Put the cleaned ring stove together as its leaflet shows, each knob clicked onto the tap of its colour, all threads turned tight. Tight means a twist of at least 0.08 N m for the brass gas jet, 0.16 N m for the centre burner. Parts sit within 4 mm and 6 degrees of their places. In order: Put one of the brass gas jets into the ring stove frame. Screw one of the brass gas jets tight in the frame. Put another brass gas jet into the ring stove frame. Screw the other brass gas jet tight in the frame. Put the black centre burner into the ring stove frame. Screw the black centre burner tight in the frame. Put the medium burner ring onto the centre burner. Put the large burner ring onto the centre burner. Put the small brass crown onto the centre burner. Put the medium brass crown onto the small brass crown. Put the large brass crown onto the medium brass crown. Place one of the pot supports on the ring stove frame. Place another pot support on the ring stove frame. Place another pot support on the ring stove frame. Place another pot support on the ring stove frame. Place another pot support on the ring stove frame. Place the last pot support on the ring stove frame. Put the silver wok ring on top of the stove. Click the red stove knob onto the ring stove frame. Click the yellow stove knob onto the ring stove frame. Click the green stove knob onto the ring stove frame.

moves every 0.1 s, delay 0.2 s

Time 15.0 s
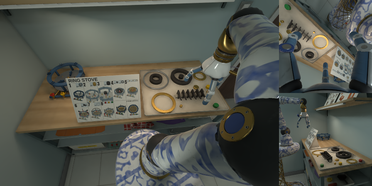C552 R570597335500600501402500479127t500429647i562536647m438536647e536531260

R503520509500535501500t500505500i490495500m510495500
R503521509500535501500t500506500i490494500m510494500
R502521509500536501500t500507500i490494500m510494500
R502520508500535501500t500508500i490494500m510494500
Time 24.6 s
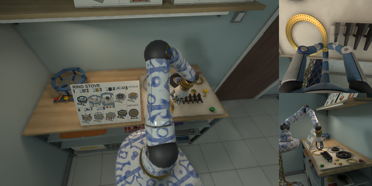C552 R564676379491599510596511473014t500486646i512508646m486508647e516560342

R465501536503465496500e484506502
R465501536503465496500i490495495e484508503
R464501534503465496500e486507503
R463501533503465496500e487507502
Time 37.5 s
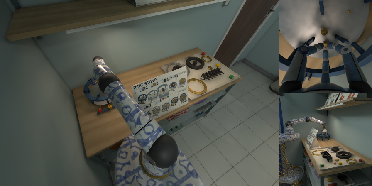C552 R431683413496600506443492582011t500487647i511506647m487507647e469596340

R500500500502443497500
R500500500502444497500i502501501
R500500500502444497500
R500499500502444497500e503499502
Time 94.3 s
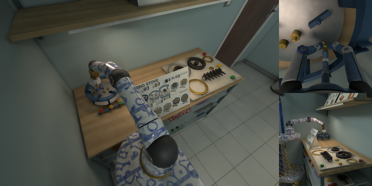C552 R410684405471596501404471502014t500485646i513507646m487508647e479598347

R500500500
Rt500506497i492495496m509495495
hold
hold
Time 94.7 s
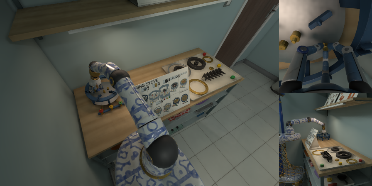C552 R410685405471596501404471502014t500485646i513507646m487508646e479598347

Ri491496496m509495496
hold
hold
R500498500
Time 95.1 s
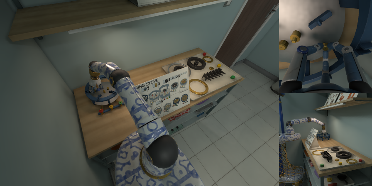C552 R410685405471596501404471502014t500485646i513507646m487508646e479598347

R500496500
R500494500
R500493500
R500494500
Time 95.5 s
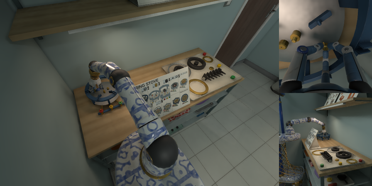C552 R410684405471596501404471502014t500485646i513507646m487508647e479597347

hold
R500498499
hold
hold
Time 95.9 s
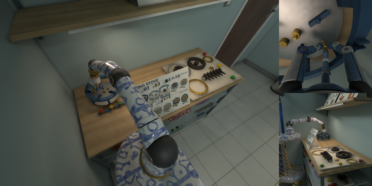C552 R410682405471596501404471502014t500485646i513507646m487508647e480596347

hold
R501500500
R502500500499500500500
R502501499
R502502499
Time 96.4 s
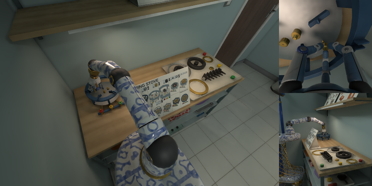C552 R410682405471596501404471502014t500485646i513507646m487508647e480596347

R501503500
R500504500
R500505500
R500505500
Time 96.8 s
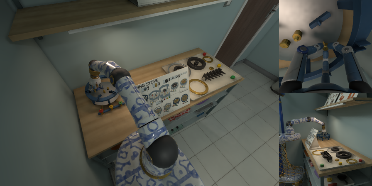C552 R410683404471596500404471502014t500485646i513507646m487508647e480597347

R500505500
R500505500
R500505500
R500506500
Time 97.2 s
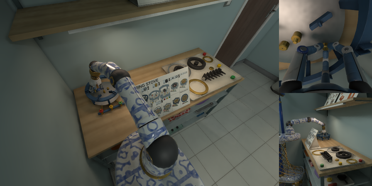C552 R410685404471596500404471502014t500485646i513507646m487508647e480598347

R501506499
R500499500t500506498i489494495m512493494
R500499500i489493494
Rm513492493
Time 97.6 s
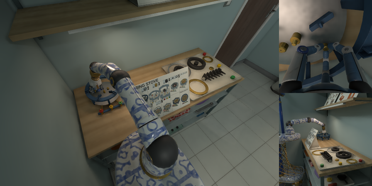C552 R410687405471596500404471502014t500487645i513508646m487509647e479599348

Rt500506497i488494494m512492493
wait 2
Rt500505498i491496496m509494495
R501498500t500502500i497499499m503498499
R502495499t500499500i501500500m499500500
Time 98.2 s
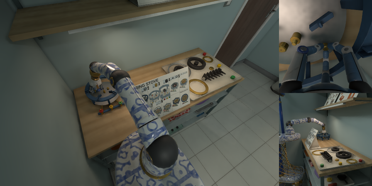C552 R410686404471596500404471502014t500486646i513508647m487509647e479599347

R503492500500500501500t500499500i501500500m499501500
R503490500501500507500t500498499i502500499m499501499
R503490500501500512500t500498500i502501500
R503493500501500509500t500497501m499500500
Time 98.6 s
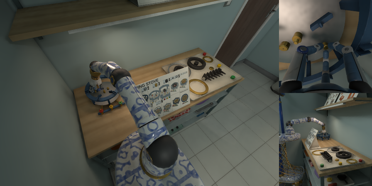C552 R411684405468595501405468502016t500485646i514508647m486510647e482595348

R501496500i501501500m499499500
R499499500500500501500
Rt500499500
hold
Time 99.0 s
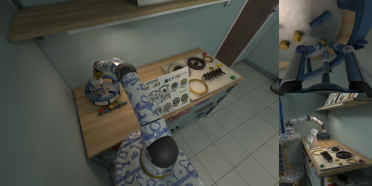C552 R411682405460592502408460502020t500483647i516509647m484510647e487591349

R500500499501497500500t500503500i498499500m502498500
R500500499509480500500t500505500i496498500m504497500
R501500500517461500500m504497500
R500500500521451500500t500501500i499499500m501499500
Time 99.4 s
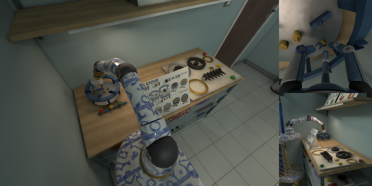C552 R411682404460591502409460490017t500485647i514508647m486508647e488591350

R500500500522449499500t500506497i492495496m508496496
R500500499523448499500t500501500i498499500m502499500
R500499499523449500500t500504498i495497497m506497497
R500499500522449500500t500507496i491495494m510494494
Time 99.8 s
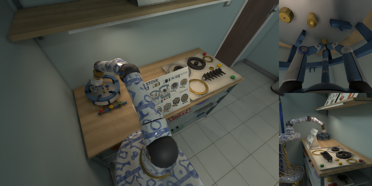C552 R411682404460592501442476422005t500490645i509505645m491505645e491594352

R500499500522449500500t500498501i502501501m499501501
R499500500522449500500t500501500i498499499m502499499
R500500500521452500500t500499501i500501501m500501501
R500500500514469500500t500504498i494497497m506497497
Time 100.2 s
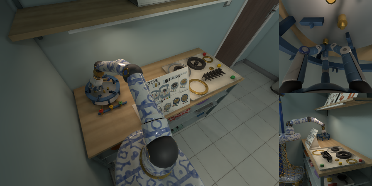C552 R411682404459591501510506401003t500490645i508504644m493504645e494596354

R500500500506488500500t500497501i503502502m496502502
Rt500497502m496502502
hold
R500500500
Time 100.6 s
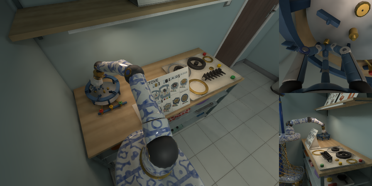C552 R411682405459591502537518409005t500489646i509505645m491505645e496597354

R499503499
R498507499i500500501
R497508500
R497507500498503500500
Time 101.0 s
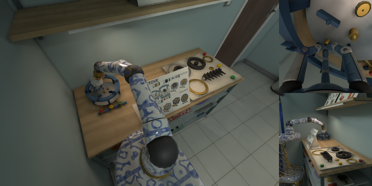C552 R411684404459591502536518409008t500488647i510506646m490506646e495598354

R497506500491520500500
R498504500483539500500
R498502499478550501500i503500502
R498502500477552501500
